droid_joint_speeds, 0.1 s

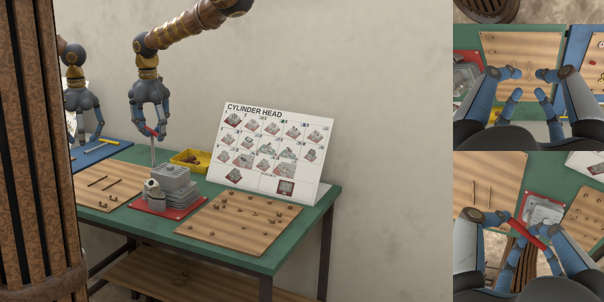R joints -19 76 -111 76 80 -67 -163, 457 319 233, 1 0 -100, -13 -99 0, 103, tips 0 -61 178, 15 0 178, 0 62 178, -13 0 178. L joints 103 82 -137 122 54 -56 9, 309 525 189, 0 0 -100, -91 42 0, 46, tips 0 33 179, 33 0 179, 0 -33 179, -33 0 179. Torso joints 663. Base. Camera -441 -1088 807, 61 70 -36, 75 -66 0

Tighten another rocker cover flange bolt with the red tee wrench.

[-0.01, -0.04, -0.01, -0.05, -0.02, 0.02, -0.02, 0.55, 0.000, 0.000, 0.000, 0.000, 0.000, 0.000, 0.000, 0.000, 0.000, 0.000, 0.000, 0.000, 0.00, 0.00, 0.00, 0.00, 0.00, 0.00, 0.00, 0.76, 0.000, 0.000, 0.000, 0.000, 0.000, 0.000, 0.000, 0.000, 0.000, 0.000, 0.000, 0.000, 0.000, 0.000, 0.000, 0.00]
